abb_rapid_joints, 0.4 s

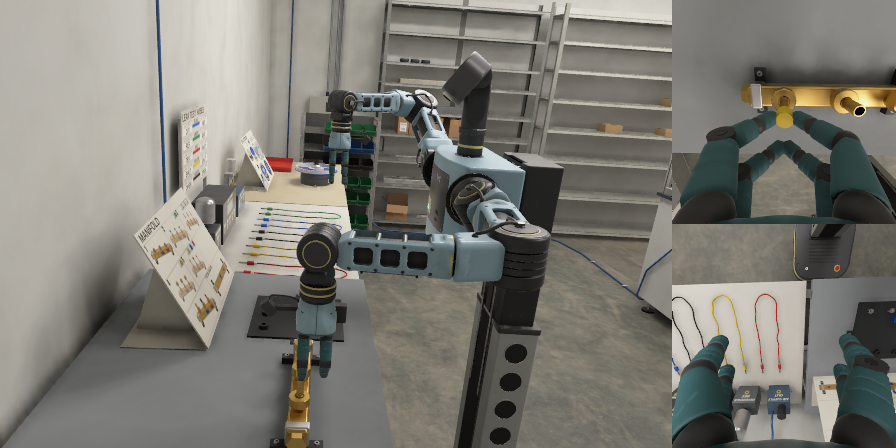R joints -3 119 23 120 -56 90 127, 363 -305 300, 0 0 -100, 0 100 0, 112, tips 19 -66 131, 19 66 131, -19 66 131, -19 -66 131. L joints 54 92 -56 100 -90 88 -80, 399 492 134, 0 0 -100, 2 -100 0, 12, tips 19 14 130, 19 -13 130, -19 -5 130, -19 5 130. Torso joints 755. Base. Camera 396 1271 639, -2 -95 -30, -100 0 7
T_ROB_R: MoveAbsJ [-3.4,118.9,22.9,120.3,-55.9,90.2,127.2], vmax, fine, tool0;
T_ROB_R: g_MoveTo 111.7;
T_ROB_R: Set_thumb [18.6,-65.9,131.2];
T_ROB_R: Set_index [18.6,65.7,131.2];
T_ROB_R: Set_middle [-18.6,65.7,131.2];
T_ROB_R: Set_ring [-18.6,-65.7,131.2];
T_ROB_L: MoveAbsJ [54.0,91.6,-56.2,100.2,-89.5,87.6,-79.7], vmax, fine, tool0;
T_ROB_L: g_MoveTo 11.5;
T_ROB_L: Set_thumb [18.8,14.2,130.2];
T_ROB_L: Set_index [18.6,-13.5,130.2];
T_ROB_L: Set_middle [-18.6,-4.9,129.9];
T_ROB_L: Set_ring [-18.6,4.8,130.1];
Set_torso [755.4];
Set_base [0.0,0.0,0.0];

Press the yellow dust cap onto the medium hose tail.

T_ROB_L: MoveAbsJ [52.8,91.1,-57.2,99.8,-90.2,85.3,-79.6], vmax, fine, tool0;
T_ROB_L: g_MoveTo 0.0;
T_ROB_L: Set_thumb [18.7,-3.7,122.6];
T_ROB_L: Set_index [18.6,16.6,112.3];
T_ROB_L: Set_middle [-18.6,21.6,111.2];
T_ROB_L: Set_ring [-18.6,-21.8,111.3];
Set_base [-0.1,-0.1,0.0];
